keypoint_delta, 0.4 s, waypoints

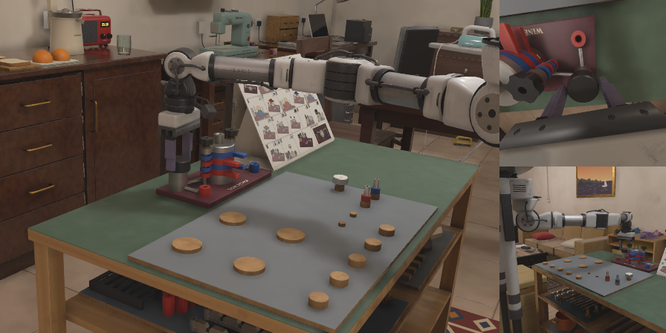R -138 415 1301, 0 100 0, -40 0 -92, 61. Base. Camera 497, 2 31 95, 100 -6 0

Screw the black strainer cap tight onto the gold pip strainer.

R500500500484500463516500537 B500500500
